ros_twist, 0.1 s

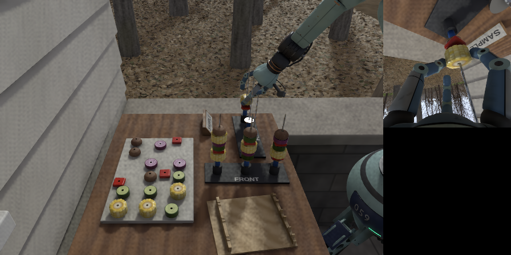R 141 -527 117, 29 -44 -85, 90 -18 41, 51, tips 0 -9 148, 47 28 148, -33 19 147. Base. Camera 724 314 656, -31 -76 -57, -92 38 -1

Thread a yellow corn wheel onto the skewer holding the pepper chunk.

twist: {linear: {x: 0.000, y: -0.001, z: -0.030}, angular: {x: 0.00, y: 0.00, z: 0.00}}
gripper: {position: 0.036}
thumb: {thumb_x: 0.000, thumb_y: 0.000, thumb_z: 0.000}
index: {index_x: 0.000, index_y: 0.000, index_z: 0.000}
middle: {middle_x: 0.000, middle_y: 0.000, middle_z: 0.000}
cmd_vel: {linear: {x: 0.000, y: 0.000}, angular: {z: 0.00}}
